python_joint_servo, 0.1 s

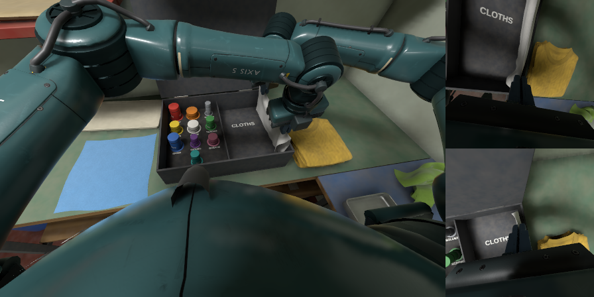R joints 90 42 -90 99 66 -86 -126, 551 -218 129, 38 -17 -91, 3 -98 19, 2. L joints 99 -18 -96 79 -95 75 -79, 370 -222 132, 23 -18 -96, 2 -98 19, 2. Torso joints 365. Base. Head -8 55. Camera 101 -10 460, 57 -8 -82, -14 -99 0
right.servo_j([1.572, 0.739, -1.573, 1.736, 1.148, -1.508, -2.195])
right.gripper.move(0.002)
left.servo_j([1.734, -0.315, -1.673, 1.384, -1.650, 1.302, -1.372])
left.gripper.move(0.002)
torso.move(0.365)
base.move(0.000, 0.000, 0.000)
head.move(-0.141, 0.959)

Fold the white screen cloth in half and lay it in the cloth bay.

right.servo_j([1.554, 0.700, -1.577, 1.728, 1.135, -1.506, -2.161])
right.gripper.move(0.005)
left.servo_j([1.721, -0.265, -1.690, 1.452, -1.662, 1.287, -1.352])
left.gripper.move(0.005)
head.move(-0.143, 0.957)
